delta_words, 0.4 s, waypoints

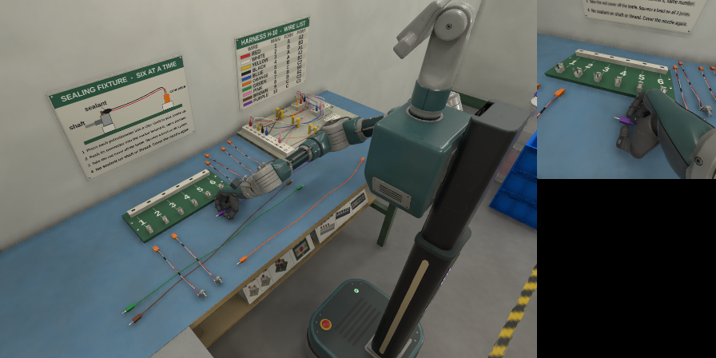R -162 812 765, -38 86 -33, -65 0 76, 9, tips 18 30 106, 18 64 108, 7 44 74, -10 41 66, -21 39 59. Base. Camera 1608, -1 65 76, 100 1 0

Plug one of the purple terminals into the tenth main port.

R right 1 down 1 tipaway 0 close 5t499505500i500495500m500500500r500500500l501500500 B500500500
